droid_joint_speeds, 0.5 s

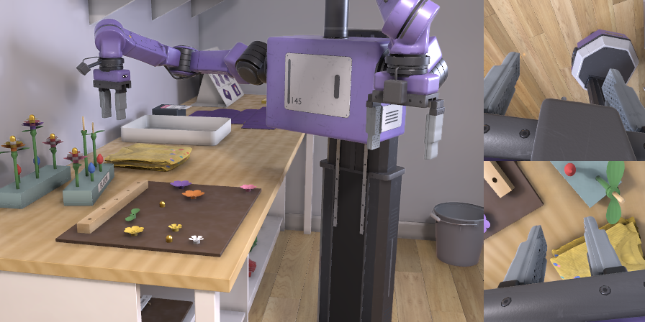R joints 144 95 52 109 41 134 -44, 402 -479 195, 0 -1 -100, 17 -98 1, 43. L joints 155 -13 -36 103 49 -78 -20, 455 402 254, 0 0 -100, 0 -100 0, 94. Torso joints 710. Base. Camera 1353 845 484, -72 -64 -26, -67 74 0

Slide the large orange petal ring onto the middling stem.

[-0.10, -0.25, -0.30, 0.47, 0.48, -0.71, 0.97, 0.30, 0.00, 0.00, 0.00, 0.00, 0.00, 0.00, 0.00, 0.00, 0.000, 0.000, 0.000, 0.000]
